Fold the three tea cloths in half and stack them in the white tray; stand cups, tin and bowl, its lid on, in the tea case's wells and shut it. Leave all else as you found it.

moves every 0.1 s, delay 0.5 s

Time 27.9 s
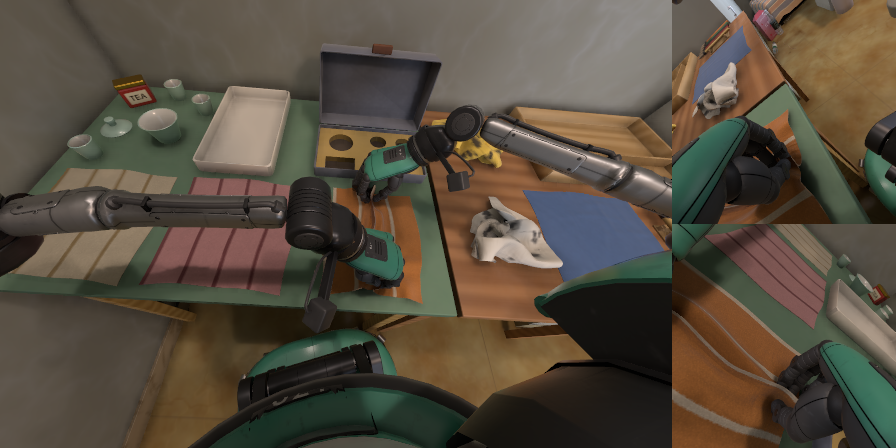C560 R529601326499600500400499504000t516544620i521558623m504560623r487559622l472561609e619545276 L525600280500600500400500504000t518441616i520432625m504445625r488444621l472439609e417547274 E485547

Rt504525486i500481493m500493497
Rr500498500l500498500
Rt504526486i499480492m501493497
Rm500492497r500498500l500499500
Rl501499500
Rt503526486m500491497l501498500
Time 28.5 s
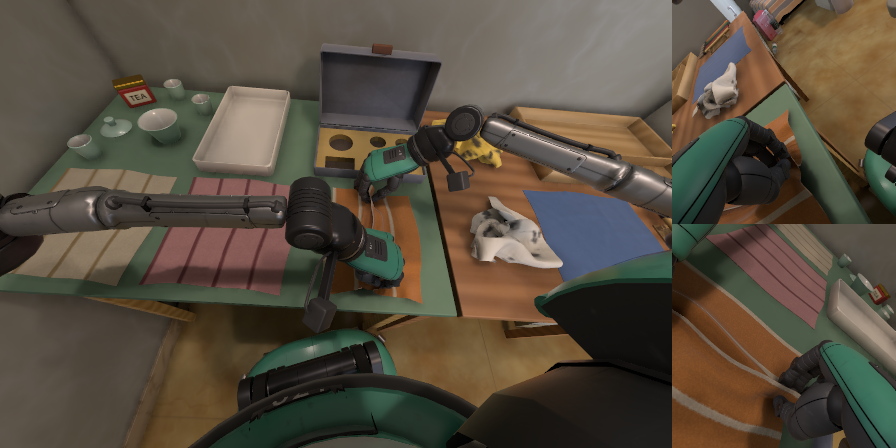C560 R529601326499600500400499504000t516545620i520558624m504557623r487556622l472558609e619545276 L525600280500600500400500504000t518441616i520432625m504445624r488444621l472439609e417547274 E485547

Rt503526485i496479491
Rm501491496r500499500
Rt503526485
Rt503527485l500499500
R500501499 L500499500
R500497499 L500495500
R500492499500499499500r500499500 L501491501
R500487500i495478491m500490496 L501487501
R499485501 L501485500
R499484501 L501484500
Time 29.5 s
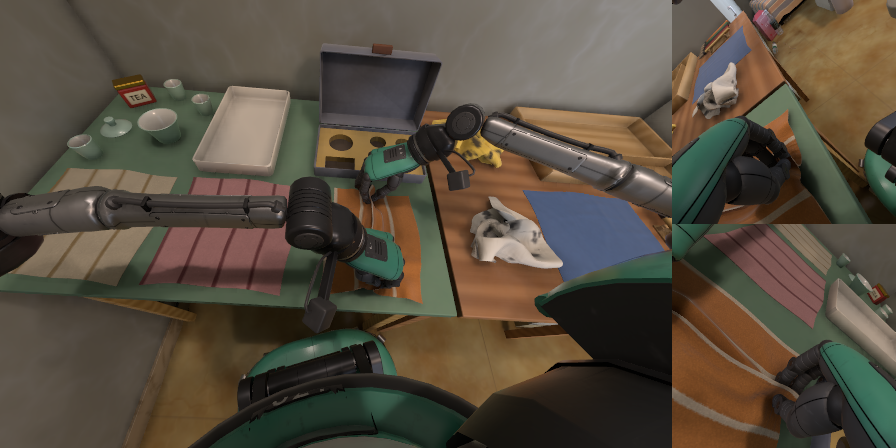C560 R529601327499600500400499504000t517546621i524558625m504556625r487552622l473554609e619545276 L525600280500600500400500504000t518441616i520432625m504445624r488444621l472439609e417547274 E485547

R499483502t505525485m501488495r500499500l500499500 L501484501
R500481502r500498500 L500482501
R499481503t505526485 L500482502
R499480504l500499500 L499481502
R499480505l500499500 L500481504
